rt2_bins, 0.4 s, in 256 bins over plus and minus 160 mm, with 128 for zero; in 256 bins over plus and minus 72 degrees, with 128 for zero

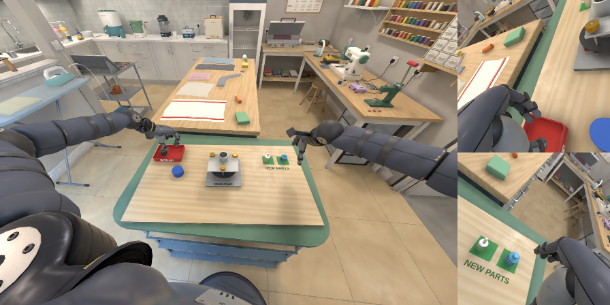R 671 -72 168, 0 0 -100, 97 24 0, 96, tips 15 -12 123, 21 106 124, 4 106 125, -13 107 122, -28 104 102. L 531 503 125, 0 1 -100, -91 41 0, 29, tips 14 -25 124, 24 -69 125, 6 -69 125, -10 -41 65, -21 -39 59. Base. Head 22 46. Camera 125 31 647, 65 26 -72, 38 -93 0

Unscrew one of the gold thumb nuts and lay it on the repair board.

0 128 128 128 128 128 128 0 128 128 128 128 128 128 128 128 128 128 128 128 128 128 128 122 77 140 128 128 56 179 128 128 128 128 128 128 128 128 128 128 128 129 128 128 128 128 128 128 128 128
